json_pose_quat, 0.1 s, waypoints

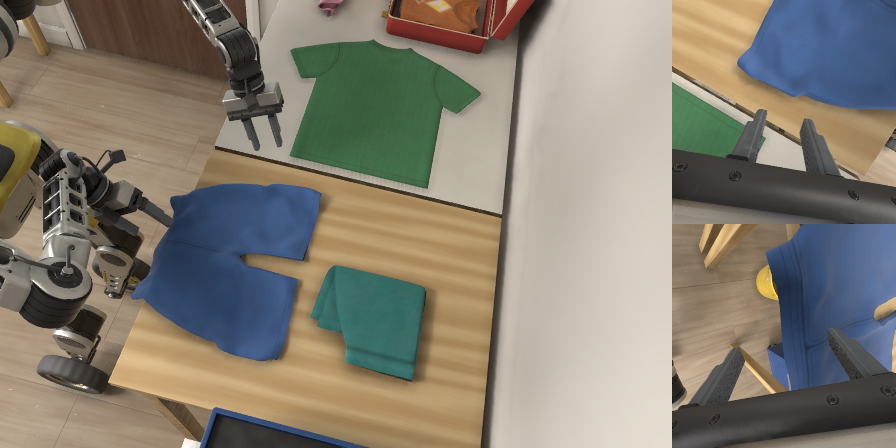R 290 38 818, 58 6 -81, 81 9 58, 95. L 487 250 912, 35 -28 -90, -92 -26 -28, 39. Base. Camera 729 -440 1836, -5 50 -86, 97 23 8
{"right": {"position": [0.290, 0.038, 0.818], "rotation": [0.205, 0.635, 0.709, 0.229], "gripper": 0.095}, "left": {"position": [0.487, 0.250, 0.912], "rotation": [0.001, -0.760, 0.609, -0.228], "gripper": 0.039}, "base": [0.000, 0.000, 0.000]}

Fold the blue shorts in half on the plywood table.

{"right": {"position": [0.290, 0.042, 0.817], "rotation": [0.204, 0.638, 0.708, 0.224], "gripper": 0.100}, "left": {"position": [0.493, 0.253, 0.912], "rotation": [-0.013, -0.783, 0.577, -0.234]}}
